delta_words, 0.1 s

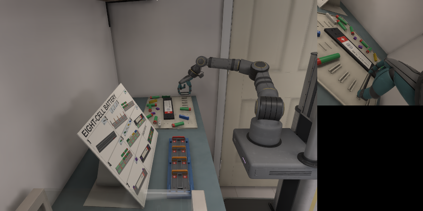R 135 455 1205, 0 100 0, -100 0 8, 34, tips 13 6 105, 13 68 105, 5 37 53. Base. Camera 1389, -2 41 91, 100 6 0

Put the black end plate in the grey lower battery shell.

R left 8 up 11 near 61 tipaway 0 close 15t500513499i501489499m500500500 B500500500
